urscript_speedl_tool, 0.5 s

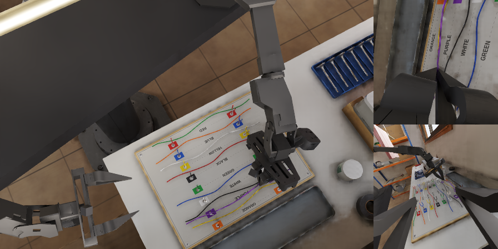R -124 710 72, 93 25 26, 26 2 -97, 66. L 177 838 118, -2 91 -42, -42 37 83, 0. Camera 1692, -1 95 30, 100 1 0

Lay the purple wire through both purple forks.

speedl(in_tool([0.000, 0.000, 0.000, 0.00, 0.00, 0.00]), a=5) # right
rq_move(1) # right
speedl(in_tool([0.000, -0.001, -0.001, 0.00, 0.00, 0.00]), a=5) # left
rq_move(197) # left
